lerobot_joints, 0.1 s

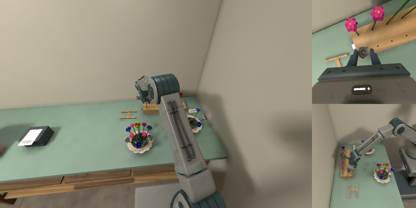R joints -15 49 1 76 -18 39 43, 733 148 109, 33 -9 -94, -26 -97 0, 36. Torso joints 517. Base. Camera 7 142 736, 74 -7 -67, -10 -100 0
{"j1.pos": -14.9, "j2.pos": 49.2, "j3.pos": 1.3, "j4.pos": 75.6, "j5.pos": -17.8, "j6.pos": 38.9, "j7.pos": 43.1, "grip.pos": 33, "t1.pos": 517.5, "forward.pos": 0.0, "left.pos": 0.0, "turn_left.pos": 0.0}

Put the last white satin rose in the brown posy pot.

{"j1.pos": -14.2, "j2.pos": 46.3, "j3.pos": 2.1, "j4.pos": 75.3, "j5.pos": -17.2, "j6.pos": 41.9, "j7.pos": 41.4, "grip.pos": 27, "t1.pos": 517.5, "forward.pos": 0.0, "left.pos": 0.0, "turn_left.pos": 0.0}
